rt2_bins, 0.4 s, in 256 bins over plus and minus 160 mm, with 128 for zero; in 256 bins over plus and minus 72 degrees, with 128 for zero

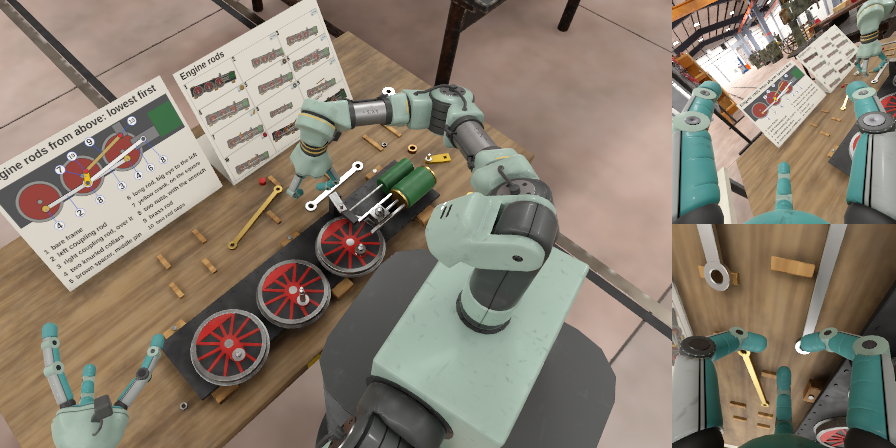R 517 -263 43, 13 7 -99, -84 53 -7, 41, tips 0 -29 133, 25 14 133, -25 14 133. L 459 307 318, 68 -73 -7, -74 -68 -1, 142, tips 0 82 147, 71 -41 147, -71 -41 147. Base. Camera 21 327 1071, 31 -44 -84, -82 -57 0

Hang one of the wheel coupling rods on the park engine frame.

0 142 96 132 143 132 62 180 128 128 128 128 128 128 128 128 128 128 128 128 128 128 128 0 128 128 128 128 128 128 128 128 128 128 128 128
